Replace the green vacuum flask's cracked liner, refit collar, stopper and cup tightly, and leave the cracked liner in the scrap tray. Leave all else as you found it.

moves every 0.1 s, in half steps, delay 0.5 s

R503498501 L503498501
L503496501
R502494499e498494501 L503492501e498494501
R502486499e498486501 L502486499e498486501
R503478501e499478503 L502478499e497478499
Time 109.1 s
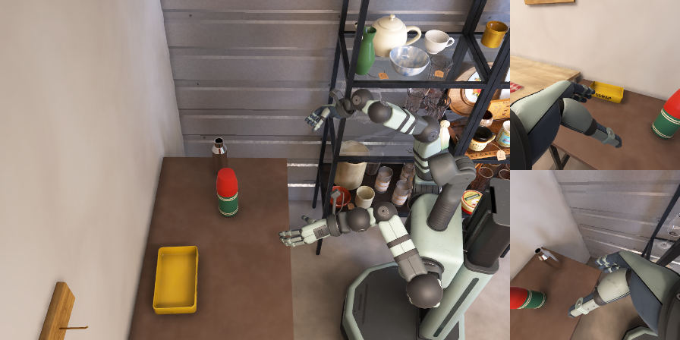C549 R549785547427559465490541591080t513490603i518589604m503590605r489590602e644781537 L529801452441559555571506570081t513510603i518411604m503411605r489410602e612790395

R503472501e499472503 L503472501e498472501
R503466501e498466501 L503466501e498466501
R503458501e497462499 L503460501e498462501
R504452501e496460495 L502454499e501458502
R504448499e492460490 L502448499e501456504
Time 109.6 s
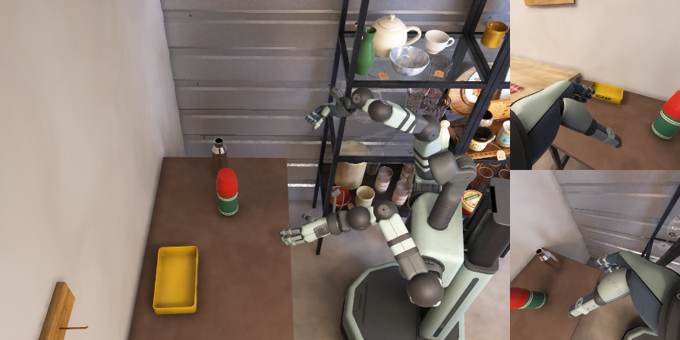C549 R549783547427559465490541591080t513490603i518589604m503590605r489590602e644779536 L529799452441559555571506570081t513510603i518411604m503411605r489410602e612789395

R502450499e491462492 L503448501e501456504
R501458502e496460499 L503456501e499458503
R503460501e498460501 L503458501e498460501
R503456501e498460501 L503456501e498460501
R503458501e498460501 L504458501e498460501
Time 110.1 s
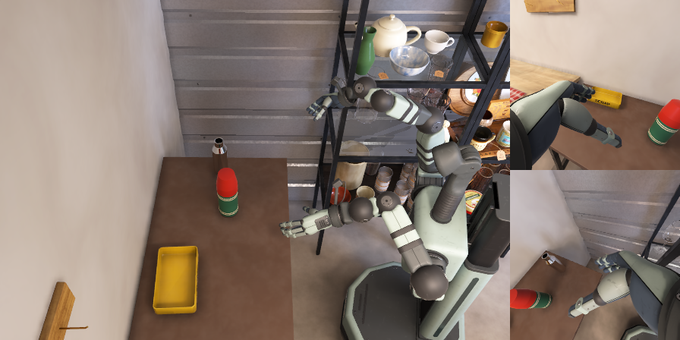C549 R549770547427559465490541590080t513490603i518589604m503590605r489590602e643767535 L529787452441559555571506570081t513510603i518411604m503411605r489410602e613776396

R503458501e498460501 L504458501e498460501
R504456501e497460499 L503456501e498458501
R504460499e499460503 L502460499e498460501
R502462499e499460504 L502462499e498460501
R503460501e498460501 L503458501e498460501
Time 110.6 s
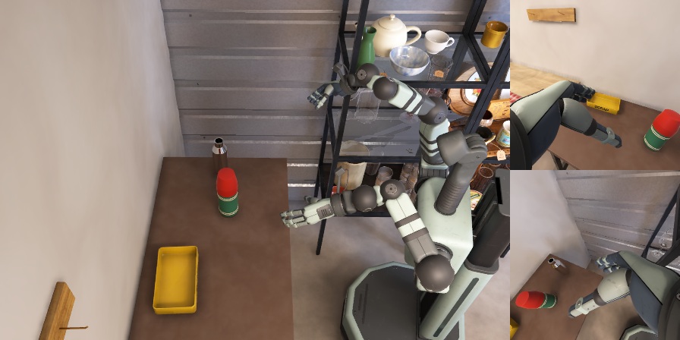C549 R549760547427559465490541590080t513490603i518589604m503590605r489590602e643758535 L529776452441559555571506570081t513510603i518411604m503411605r489410602e613767396

R503458501e498460501 L503456501e498458501
R503456501e497460499 L503456501e499458503
R503458501e497460499 L503458501e498460501
R504460501e498462501 L503460501e498460501
R504460501e499460503 L503460501e498460501
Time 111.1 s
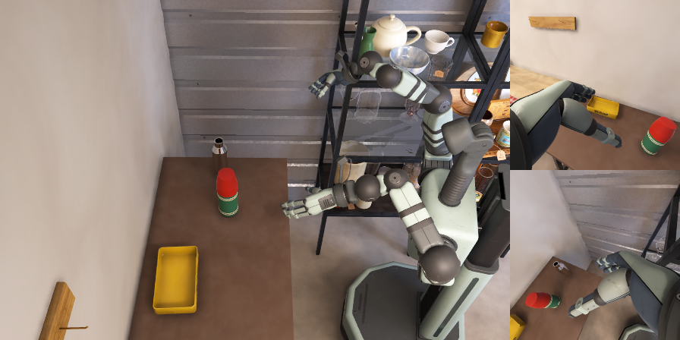C549 R549748547427559465490541590080t513490603i518589604m503590605r489590602e643745535 L529763452441559555571506570081t513510603i518411604m503411605r489410602e613754396

R503458501e496460499 L504458501e500460500
R503458501e497460499 L504458501e500460500
R502460499e498460501 L502458499e498460501
R503458501e497460499 L502456499e498460501
R503458501e498460501 L503458501e498460501
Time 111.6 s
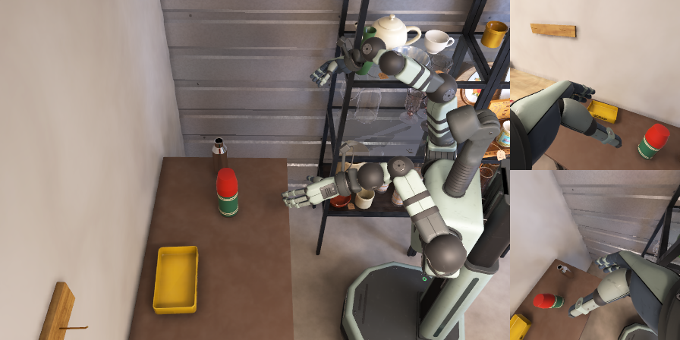C549 R549736547427559465490541591080t513490603i518589604m503590605r489590602e643733535 L529752452441559555571506570081t513510603i518411604m503411605r489410602e613742396

R504458501e498460501 L503458501e498458501
R504460501e499460503 L503460501e498460501
R503460501e498460501 L504460501e498460501
R503458501e498460501 L503458501e498460501
R503458501e498460501 L503458501e498458501
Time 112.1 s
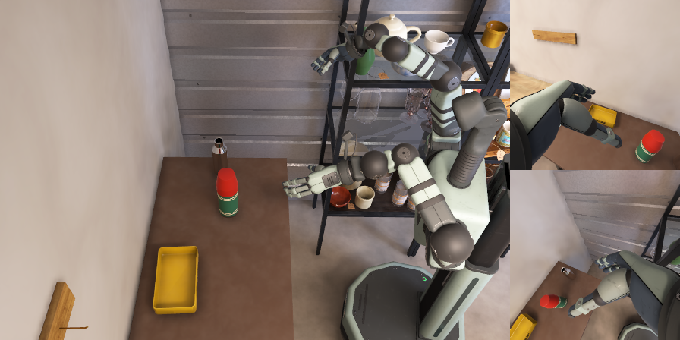C549 R548726547427559465490541591080t513490603i518589604m503590605r489590602e643724535 L529742452441559555571506570081t513510603i518411604m503411605r489410602e613733396

R504458501e496460499 L503458501e498460501
R504460501e496462501 L504458501e498460501
R502460499e498462501 L504458501e498460501
R503458501e497460499 L503458501e498460501
R504458501e497460499 L503458501e498460501
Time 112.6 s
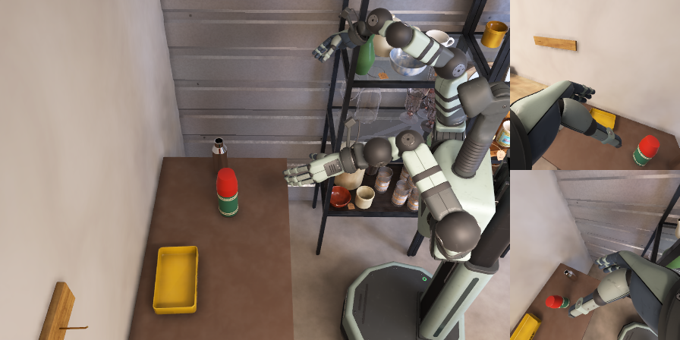C549 R549714547427559465490541590080t513490603i518589604m503590605r489590602e643713535 L529730452441559555571506570081t513510603i518411604m503411605r489410602e613722396

R504460501e498460501 L503460501e498460501
R503460501e499460503 L503458501e498460501
R503462501e499460504 L504462501e498460501
R504466501e503460509 L504466501e497462497
R504472501e504464511 L502472499e497466497
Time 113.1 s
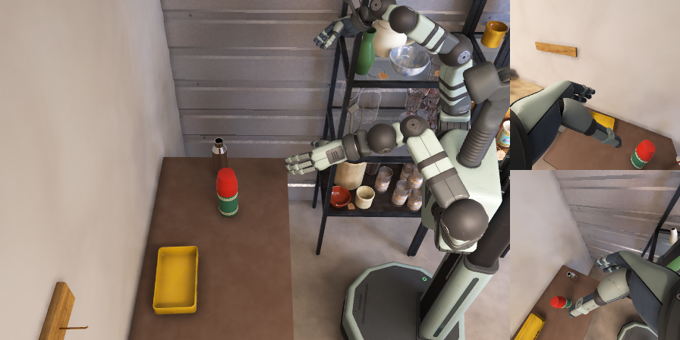C549 R549703547427559465490541591080t513490603i518589604m503590605r489590602e643701535 L529719452441559555571506570081t513510603i518411604m503411605r489410602e613710396

R503480501e500476506 L503480501e497478499
R503488501e498488501 L503486501e498488501
R503494501
hold
hold
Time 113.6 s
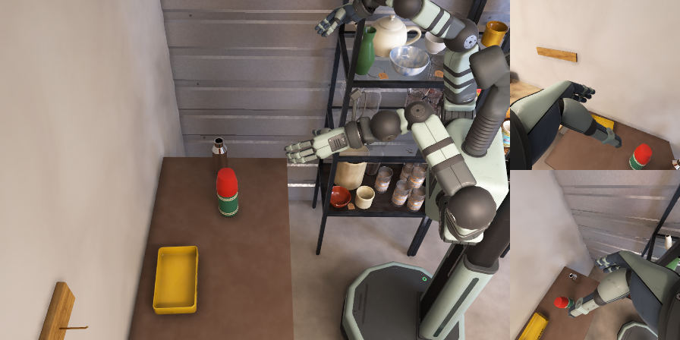C549 R549693547427559465490541591080t513490603i518589604m503590605r489590602e644688537 L529709452441559555571506570081t513510603i518411604m503411605r489410602e613698395

hold
hold
B502504494
B507511483
B513519470
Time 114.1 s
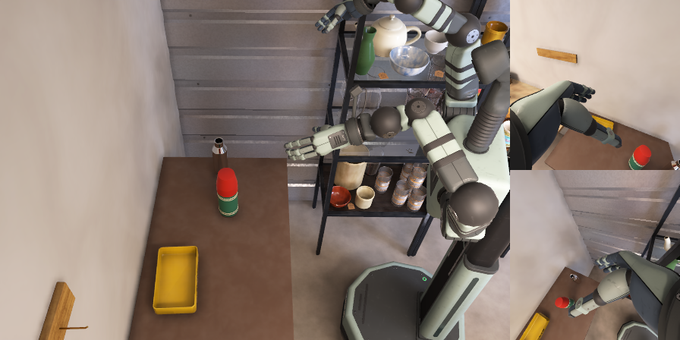C549 R548691547427559465490541591080t513490603i518589604m503590605r489590602e644686537 L529707452441559555571506570081t513510603i518411604m503411605r489410602e612696395

R494500494 B519526458
B524533447
B528538438
B531542432
B533543429
B534545426
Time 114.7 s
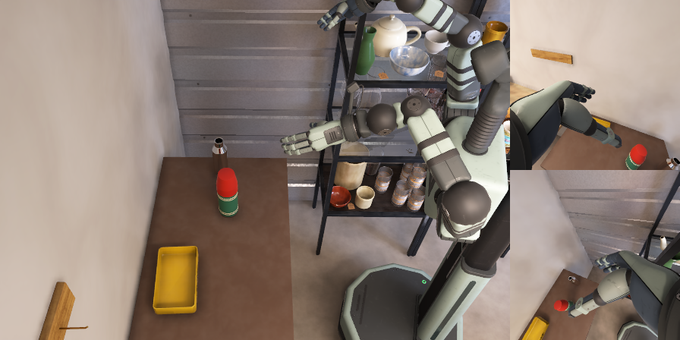C549 R550691551425559470496542591080t513490603i518589604m503590605r489590602e642686532 L524707458444559559576507565081t513510603i518411604m503411605r489410602e599696394

B533544426
B532543429
B529539436
B526535443
B521529453
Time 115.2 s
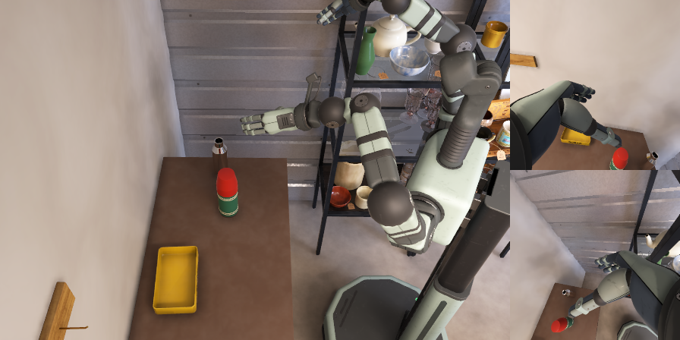C549 R548691560420559490519541589080t513490603i518589604m503590605r489590602e634686520 L499707477461559571590506544081t513510603i518411604m503411605r489410602e556696398

B516523463
B511515475
B505507488
hold
hold
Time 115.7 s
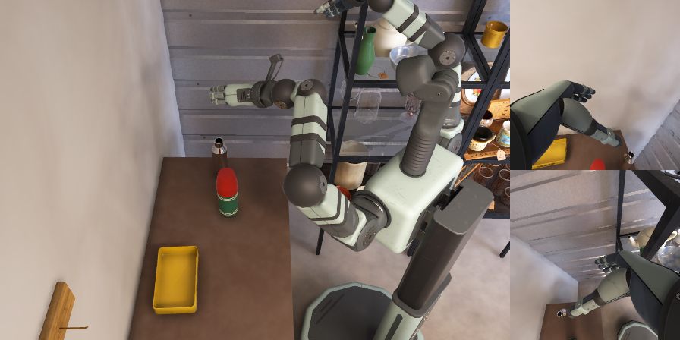C549 R550691571420559510541541582080t513490603i518589604m503590605r489590602e625686511 L482707503480559578598506520081t513510603i518411604m503411605r489410602e521696411

hold
hold
hold
hold
hold
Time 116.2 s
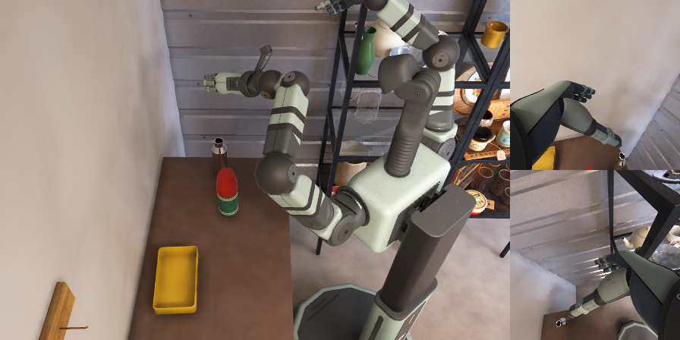C549 R552691574421559515546541579080t513490603i518589604m503590605r489590602e623686509 L480707510485559579599506514081t513510603i518411604m503411605r489410602e514696414

hold
R500504500499496498500 L506506504496504499500
R489514506501492496500 L505516515489510499500
R473530513500484494500 L504534530478520499500
R462542517499478490500 L504548543470530500500
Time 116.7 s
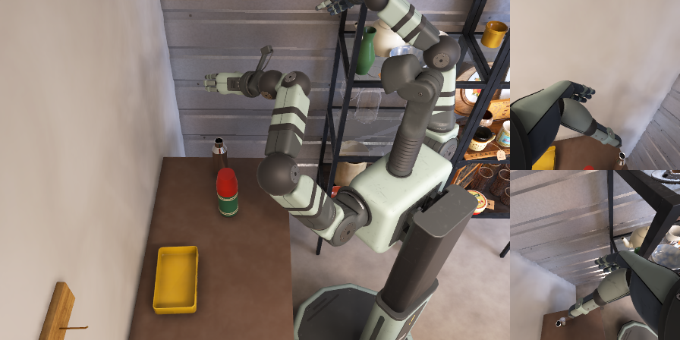C549 R551691575421559515546541579080t513490603i518589604m503590605r489590602e623686510 L480707510485559579599506514081t513510603i518411604m503411605r489410602e514696415

R456552519500472487500 L507560551466538501500
R451560517500468487500 L510564549463544502500
R450566515500466487500 L513564544463548504500
R451570512501464489500 L515562539468550505500
R452570508499464492500 L513558533470552506500
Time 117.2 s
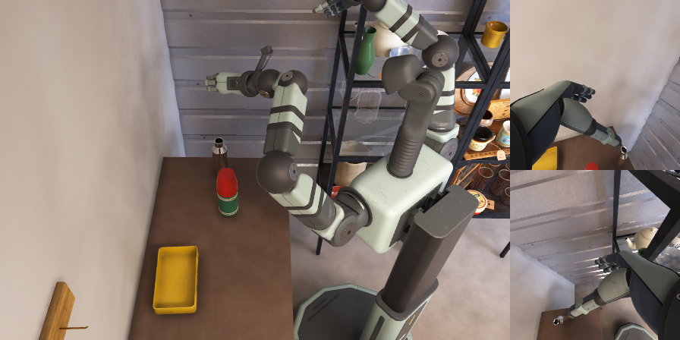C549 R547696576422562508540540583080t513490603i518589604m503590605r489590602e620688514 L481713514494568573600506502081t513510603i518411604m503411605r489410602e511697419

R453572505499466492500 L512556530473554507500
R454574503499466492500 L509556527475554508500
R454576501500464494500 L508554523478556510500
R455576498501464497500 L508552518480558509500
R458578495501466497500 L509550514482558510500
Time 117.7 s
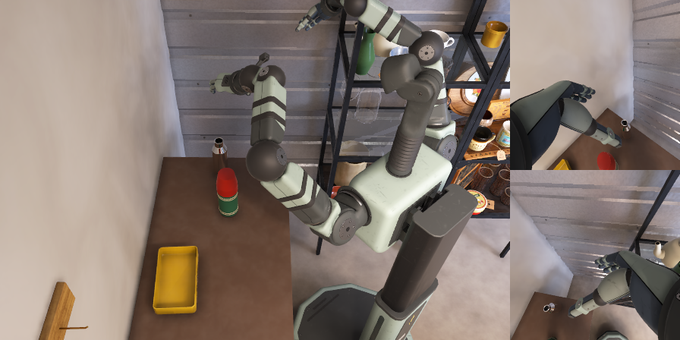C549 R533715580432571484517536592080t513490603i518589604m503590605r489590602e616693525 L484732526518588543590502457081t513510603i518411604m503411605r489410602e507700429

R461578490500468500500 L507548508485558511500
R461578486501468502500 L504546505487558511500
R464578483501466502500 L503544503489560510500
R463580479499466504500 L503544501491560511500
R464578476500470506500 L499542498493558511500
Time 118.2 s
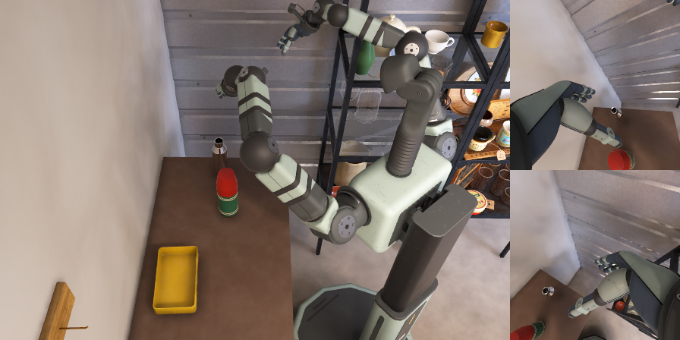C549 R521734580444575465490536593080t513490603i518589604m503590605r489590602e611700534 L486746532525596513560495420081t513510603i518411604m503411605r489410602e504703437

R468576473501470508500 L500542494493560511500
R470576468499470511500 L499538492495560510500
R471576465500472513500 L499538490497560510500
R473574463501474515500 L498538488497560510500
R475574458499474515500 L496536489497560510500
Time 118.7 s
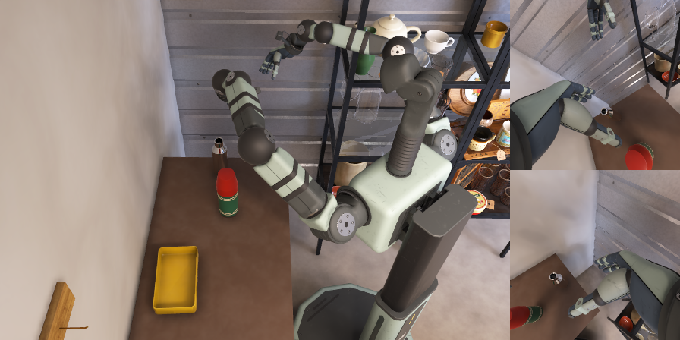C549 R509759575459575448458536584080t513490603i518589604m503590605r489590602e605712545 L486760533514598488503487401081t513510603i518411604m503411605r489410602e502707448

R476572453499476517500 L495536487498560507500
R477570451500478519500 L495534485498560505500
R477568444499480522500 L496532482498560505500
R478564442500482523500 L496530482499560504500
R481562439499484528500 L496530482499562503500
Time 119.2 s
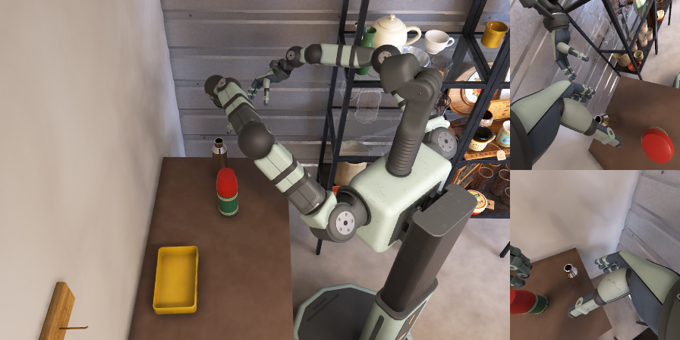C549 R500780566467571438434529569080t513490603i518589604m503590605r489590602e601725552 L484771531495598481450481416081t513510603i518411604m503411605r489410602e503711456

R484560434498488530500 L495530480499562503500
R486554433498494530500 L495528480500560500500
R486550429498498532500 L495528480499560498500
R489546425496506533500 L495526479497560497500
R493540429496514533500 L494524477496558495500
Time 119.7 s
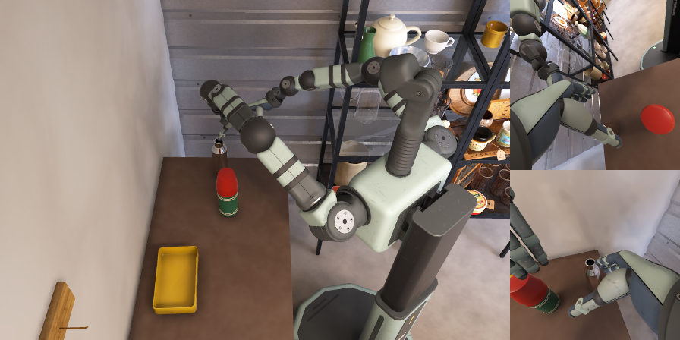C549 R494798553467565431418517555080t513490603i518589604m503590605r489590602e597737555 L482780527481597486415477452081t513510603i518411604m503411605r489410602e504714461

R500534437496522531500 L494524477498560494500
R509528446492530526500 L495522479497560492500
R518522460491536518500e504568492 L497520478495558491500e510524530
R526522472490542508500 L496518476494558489500e510524528
R538526487487546498500 L499516477494560487500e502532525
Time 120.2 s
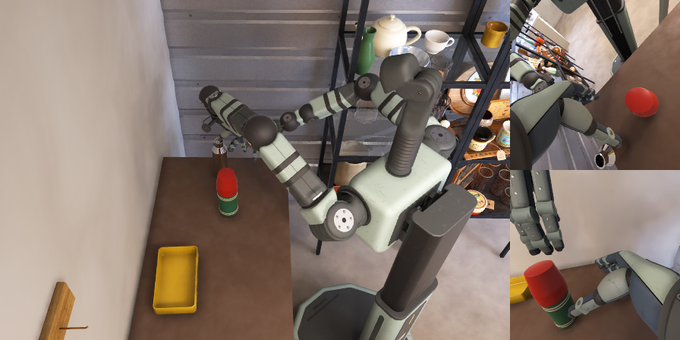C549 R488814532450550429415490552080t513490603i518589604m503590605r489590602e594759557 L479789522478597498403478514081t513510603i518411604m503411605r489410602e506719470

R545528495485544493500 L497516478492558488500e496538520
R547528501485540486500 L495514479492552488500e494538519
R546526504485532482500 L494510481492544488500
R535518503489520485500 L497506486495530491500
R523510500495510491500 L501504491496516495500
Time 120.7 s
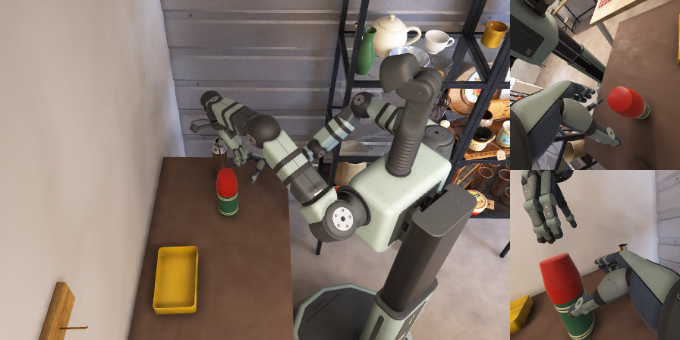C549 R492821521422536448440482578080t513490603i518589604m503590605r489590602e595775555 L478795516488599504425488565081t513510603i518411604m503411605r489410602e508725476

R515504499497506497500 L502500495499508498500
R506502498
R501502497499500498500
R502500499
hold
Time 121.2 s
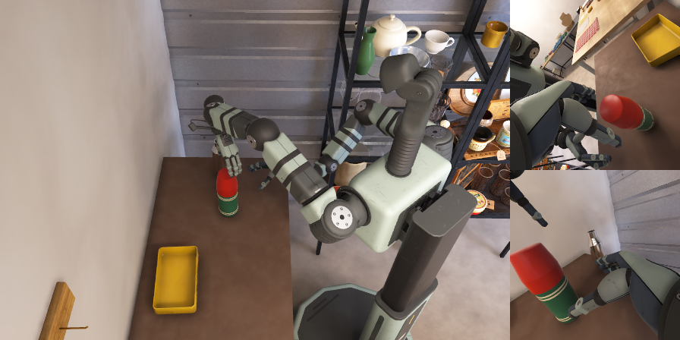C549 R502827522415541467464498593080t513490603i518589604m503590605r489590602e599780556 L476798512499600500456500590081t513510603i518411604m503411605r489410602e507730479

hold
hold
hold
hold
R503498497 L505498496
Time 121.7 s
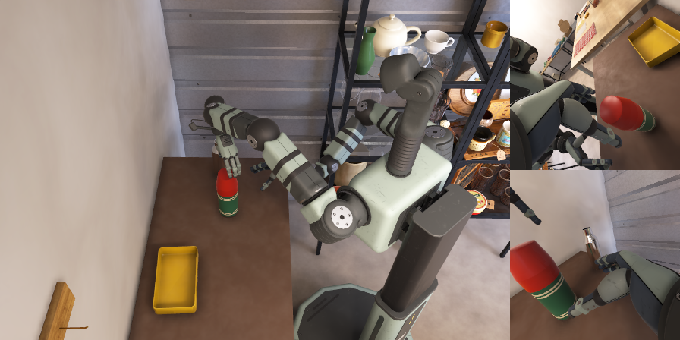C549 R503828522415543469465500594080t513490603i518589604m503590605r489590602e599780556 L476798512500600500458500591081t513510603i518411604m503411605r489410602e507730479

R505498496
L505496496
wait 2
R482500485 L495504491
R461504473 L489506487
R441522469 L489506485
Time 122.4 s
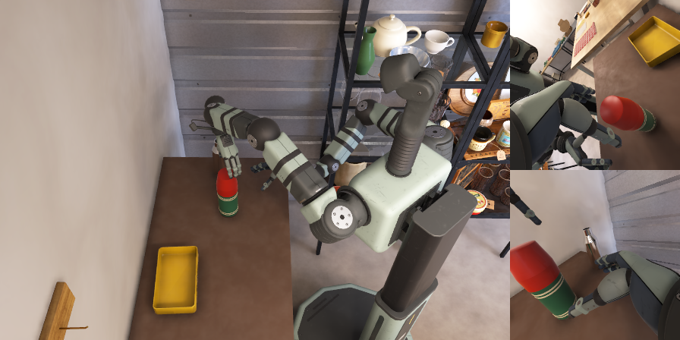C549 R503828522415542468465500594080t513490603i518589604m503590605r489590602e599780556 L477798511500600500458500591081t513510603i518411604m503411605r489410602e508729479

R430540469 L491504486
R428544469
R432540473501500502500 L503500497500502500500
R442528478e464534438
R451516481e472526448
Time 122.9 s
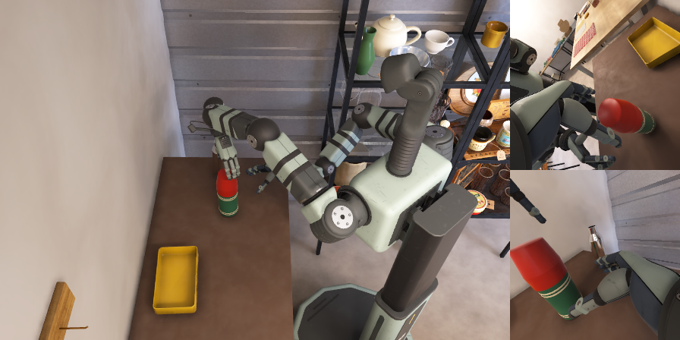C549 R495830517415542468465500594080t513490603i518589604m503590605r489590602e594783551 L475799510500600500458500591081t513510603i518411604m503411605r489410602e507730478

R466510486
R480504490
R490500495
hold
hold
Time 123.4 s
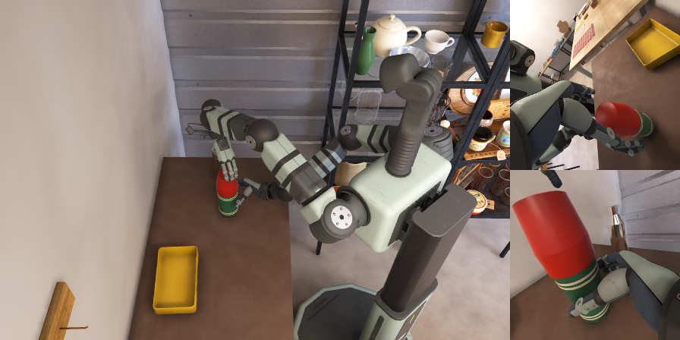C549 R477840510415542468465500594080t513490603i518589604m503590605r489590602e582793535 L474799509500600500459500591081t513510603i518411604m503411605r489410602e507730478

R502498499
hold
hold
R504494501m500498500r500498500 L504506499
R504492501m500495500r500495500 L504514499
R504492501 L504522499
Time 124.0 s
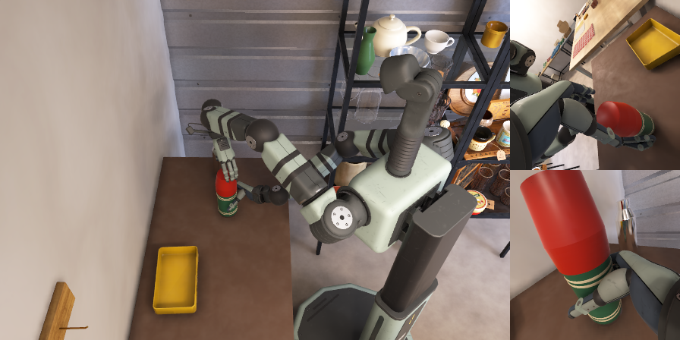C549 R474841509415542469465500594080t513489603i518589604m503590605r489590602e580793531 L474799509500600500459500591081t513510603i518411604m503411605r489410602e507730478

Rm500495500r500495500 L504528499
Rm500495500r500495500 L504530499e489530506
Rm500495500r500495500 L504528499
Rm500495500r500495500 L504528499
Rm500495500r500495500 L506526498
Rm500495500r500495500 L506520498
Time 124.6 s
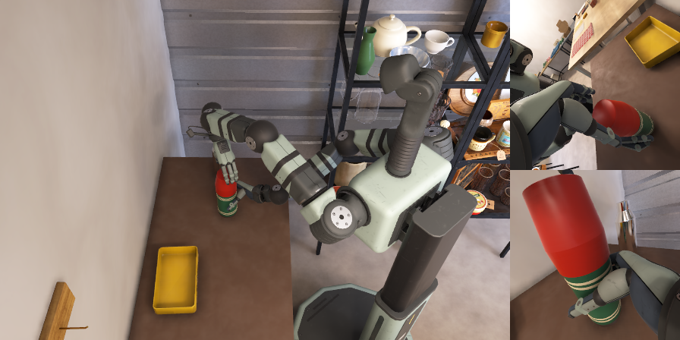C549 R474840509415542468465500594080t513489603i518589604m503585605r490585602e581793532 L474804509500600500459500591081t513510603i518411604m503411605r489410602e506733479

Rm500495500r500495500 L504516499
R504502499m500495500r500501500 L504512499
R502506499t500511503i500494502m500498500r500501500 L504506499
Rt501535503i499482504m500493499 L504502499
Rt502556497i499470504m500486498r500495500 L504500499
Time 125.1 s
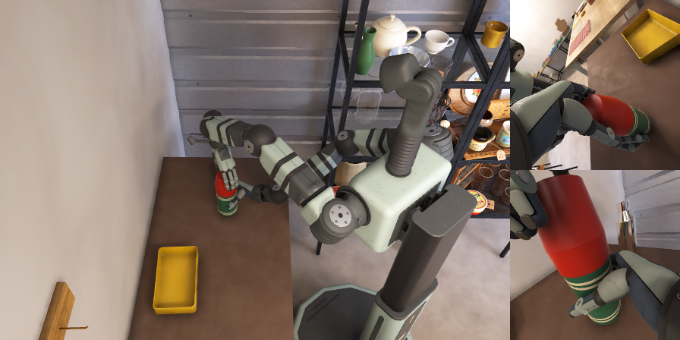C549 R474840509415542469465500594080t513489603i518589604m503577605r490577602e581793532 L474812509500600500459500591081t513510603i518411604m503411605r489410602e505738481

R503500501t503557492i499469502m500481497r500490500
Rt502552491i500470501m500479496r500488500
Rr500492500
Rr500493500
Ri500475500 Lt500497501i500503501m500503500r500504500
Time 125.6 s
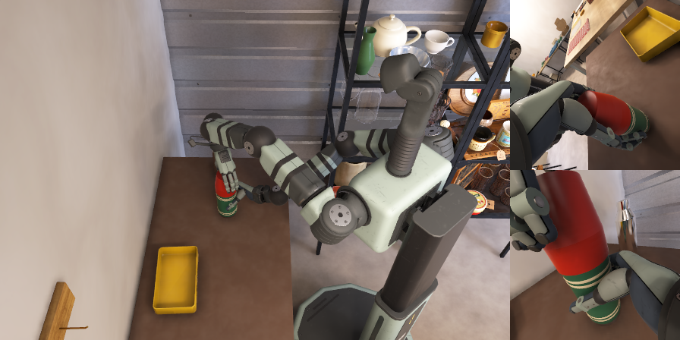C549 R474841509415542469465500594068t513499606i517583606m504577605r490578602e580793531 L474814509500600500459500591081t513510603i518411604m503411605r489410602e505739481

Lt500496501i500505501m500505500r500505500
Lt500495501m500505500r500505500
Lt500495500i500505500m500505500r500505500
Lt500494500i500505500m500505500r500505500
Rt500550492m500479496r501492500 Lt500495500i500505500m500505500r500505500
Lt500494500i500505500m500505500r500505500
Lt500494500i500505500m500505500r500505500
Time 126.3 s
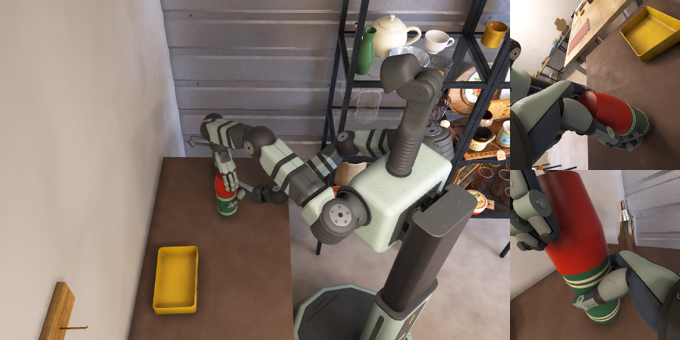C549 R474841509415542469465500594063t514501605i517577607m504576605r489577602e580793531 L474814509500600500459500591079t513506604i518416605m503415605r490415602e505739481

Lt500499500i501500500m500505500r500505500
Lt500494500i500503500m500501500r500505500
Lt500482500i500510501m500504500
Lt501470498i499517500m500507500
L503498497500484500500t501467496i499518499m500509499
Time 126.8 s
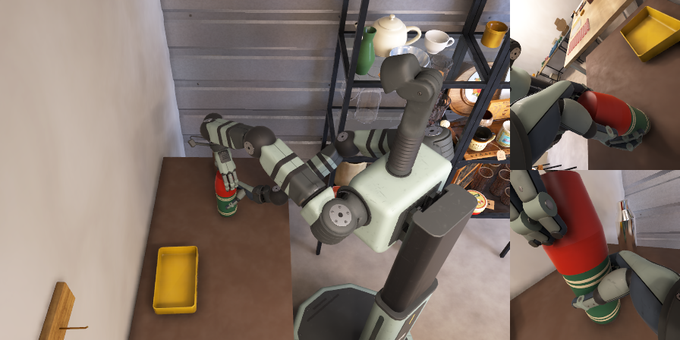C549 R474841509415542469465500594063t513501605i517577607m504576605r490577602e580793531 L474814509500600500459500591066t513500604i518422605m503421605r490422602e505739481

L505498496500456500500t501467495i499519499m500510499r500501500
L505498496500428500500r500505500
Ri499477501r500491500 L505498496500406500500t506468496m500511499
L505498496500394500500
L506498498500392500500
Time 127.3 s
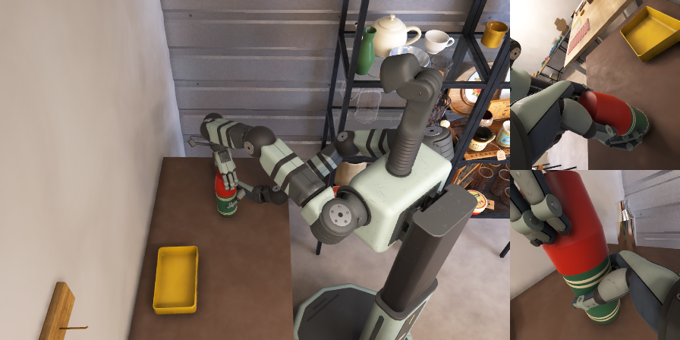C549 R474841509415542469465500594063t513501605i518577607m504576605r490577602e580793531 L474814509500600500455500589062t512497605i518423605m503422605r490426602e504739480

L506498498500392500500
L506496498500392500500
L506496500500394500500
Rt500549492 L504496501500394500500e479474408
L504496501502394499500
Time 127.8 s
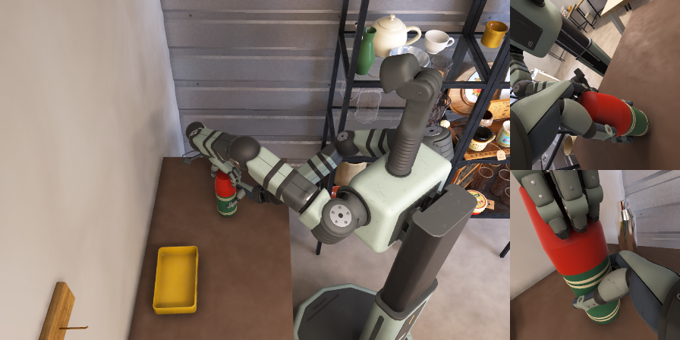C549 R474841509415542468465500594064t513501605i517580607m504576605r490577602e580793531 L474814508500600500406500533062t513498605i518424605m503423605r489428602e495737469

L504496501502394499500
L503496503500394500500
L503496503500394500500
L503496503501394502500
L501496504501392502500
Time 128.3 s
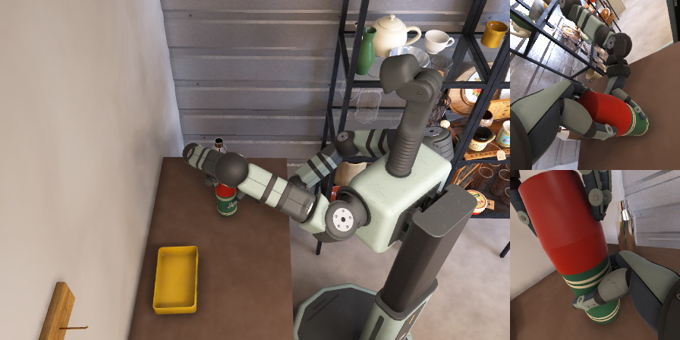C549 R474841509415542468465500594064t513501605i517580607m504576605r490577602e580793531 L475814508500600499424499435062t514498605i518424605m503423605r489428602e487728446

L501496504501394502500
L501496504501402502500e519480563
L501496504500406500500t501468495r501504500
L499498503502404499500
L501498502501402502500
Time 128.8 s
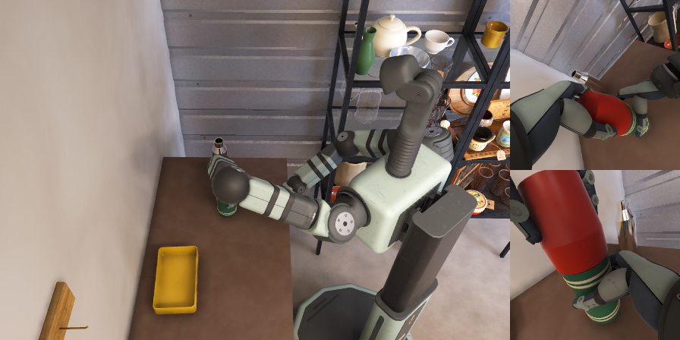C549 R474841509415542468465500594064t513501605i517580607m504576605r490577602e580793532 L476814509500600499526499403062t514497605i518424605m503423605r489428602e488721431

L500496500501396502500
L498498501501392502500
L497498499500392500500e554530596
R504500499502500499500 L499498496500394500500e560532589
L501500496499408503500e559532575
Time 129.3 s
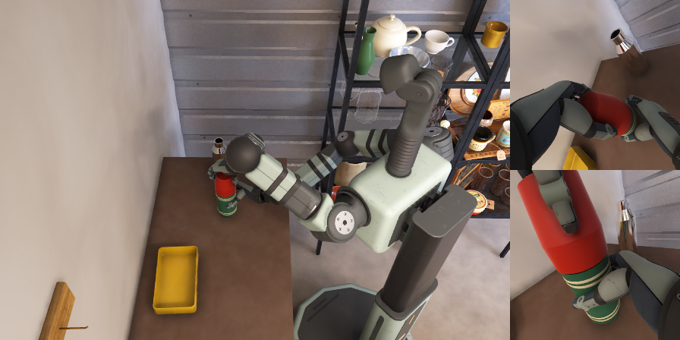C549 R474841509415542468465500594064t513501605i517580607m504576605r490576602e580793531 L475814510500600499593499463062t514497605i518424605m503423605r489428602e498716454

L501500496499426503500t500467495e550532559
L501498497500458500500
hold
hold
Rt499549492i501475501m500480497r500492500
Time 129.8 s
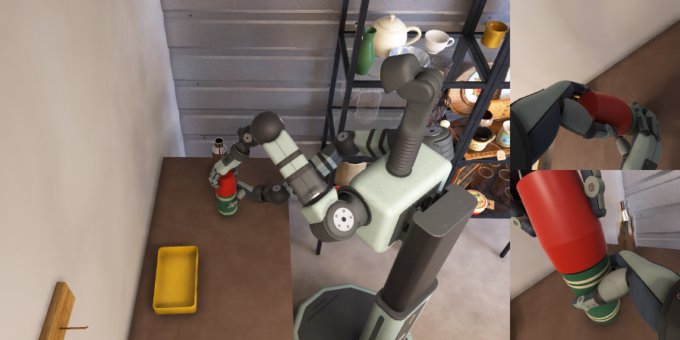C549 R474841509415542469465500594064t513501605i517580607m503576605r490576602e580793531 L474813510501600500587500549062t514498605i518424605m503423605r489428602e510721475

Lt500475498i499514500m500507500r501503500
L501500497499502503500t500492500i500505500m500502500r500501500
R502500499 L501500497501506502500t500501500i500499500m500499500r500499500
L501498497500506500500
L502498499500506500500i500499500m500499500r500498500
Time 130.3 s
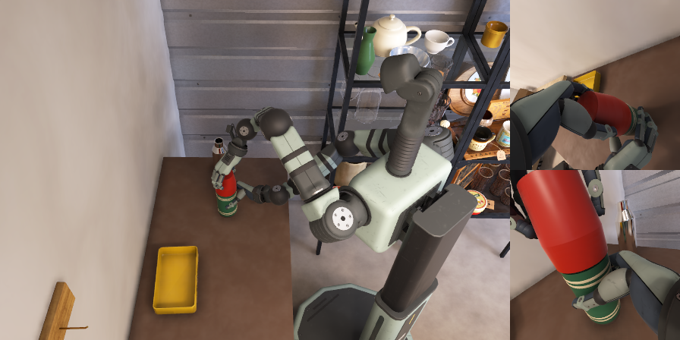C549 R474841509415542469465500594064t513501605i517580607m503576605r490576602e580793531 L474813510500600500571500570062t513498604i518424605m503423605r489428602e516725482

L502500499500506500500t500499500i500499500m500499500
L502500499500506500500t500502500i500497500m500497500r500497500
L502498499500506500500t499507500i500493500m500494500r500492500
L504498499500508500500t499510499i500491500m500491500r500488500
L504498499500528500500t499509499i500492499m500492500r500487500
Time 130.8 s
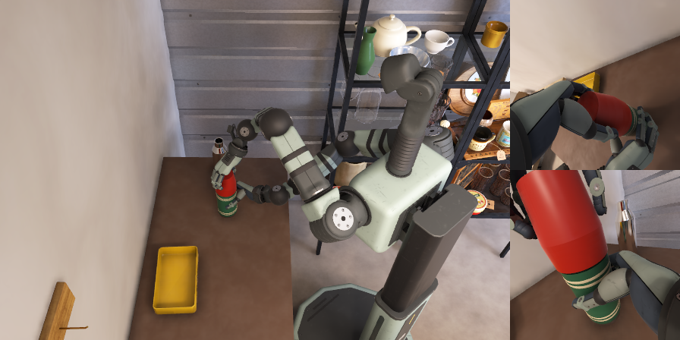C549 R474841509415542469465500594064t513500605i518579607m503575606r489576602e580793531 L474813510500600500574500567066t514501604i518422605m503422605r489427602e516724482

L502498499500552500500t500504499
L504498501500578500500r500495499
L504498501500598500500m500499500
L506498500500604500500r500499500
L506498500500606500500
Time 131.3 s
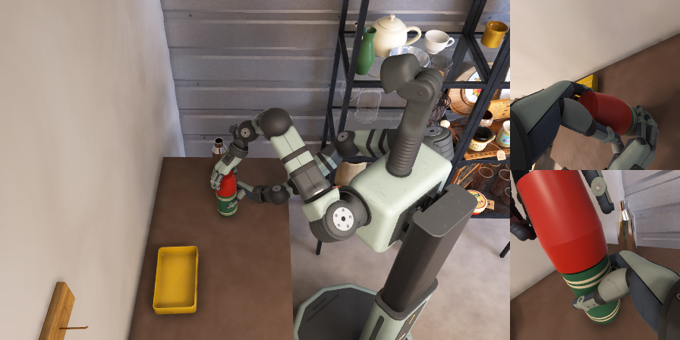C549 R474841509415542469465500594064t513500605i518579607m503575606r489576602e580793531 L474813510500600500579500561081t513508604i518413605m503414605r489417603e516723481

L506498500502602499500
L506498498502598499500
L503498497500598500500e452504415
L503498497500598500500
L504496499500602500500
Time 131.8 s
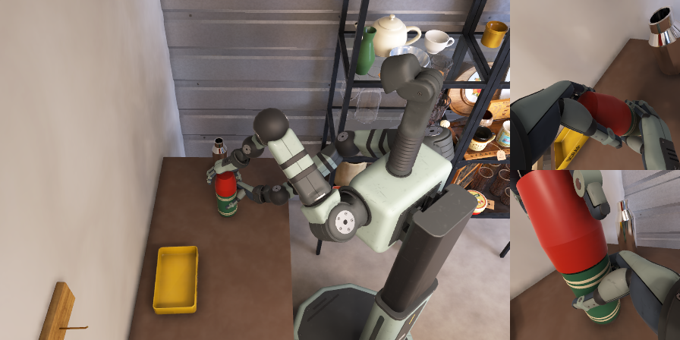C549 R474841509415542469465500594064t513500605i518579607m503576606r489576602e580793531 L475813510500600499596500472081t513511603i518411604m503411605r489410602e509710464

Rt499548493i500477501r500492501 L502498499500604500500
L501498497500608500500
Rr500490500 L503498497500608500500
L501498497503608501500
L501500496502608499500
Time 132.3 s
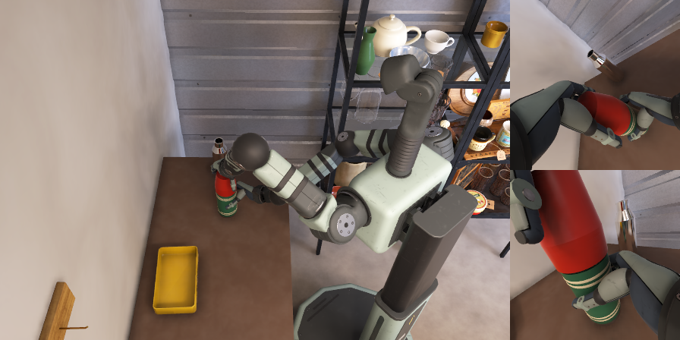C549 R474841509415542469465500594064t513500605i518579607m503575606r489576602e580793532 L476813509500600499543499410081t513511603i518411604m503411605r489410602e499710445

L501500496500608500500
L501500496498608501500
L501500497498608501500
L501500497500608500500
L501498497500606500500
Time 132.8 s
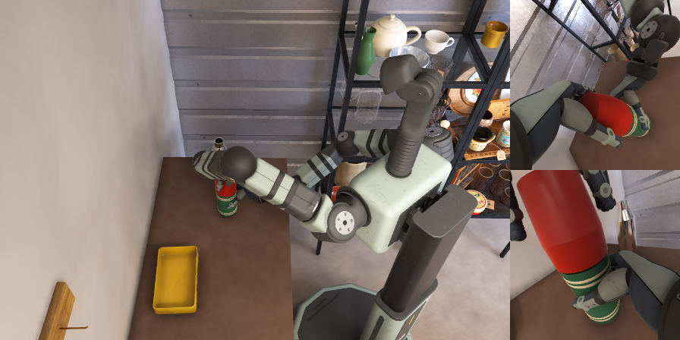C549 R474841509415542469465500594064t513500605i518579607m503575606r489576603e580793532 L476813508500600500437500423081t513511603i518411604m503411605r489410602e490722445

L499498498498606501500
Rr501489500 L500498500498606501500e531546566
L500500500500606500500
L502498499500592500500
L502498499500572500500
